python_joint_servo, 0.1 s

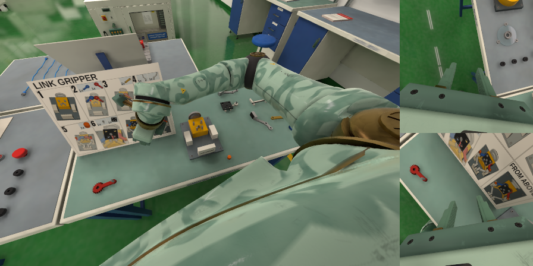R joints 81 26 -86 120 -153 96 15, 428 -10 142, 34 26 -90, 75 -66 9, 44. L joints 105 119 -89 126 -144 103 26, 279 596 231, 29 36 -89, 79 -61 1, 44. Torso joints 356. Base. Camera 120 -37 530, 47 -29 -83, -52 -85 0
right.servo_j([1.417, 0.457, -1.492, 2.094, -2.668, 1.674, 0.262])
right.gripper.move(0.044)
left.servo_j([1.841, 2.075, -1.557, 2.201, -2.508, 1.800, 0.459])
left.gripper.move(0.044)
torso.move(0.356)
base.move(0.000, 0.000, 0.000)

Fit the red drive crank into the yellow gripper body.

right.servo_j([1.397, 0.319, -1.485, 1.967, -2.578, 1.585, 0.135])
left.servo_j([1.842, 2.076, -1.556, 2.201, -2.506, 1.800, 0.459])
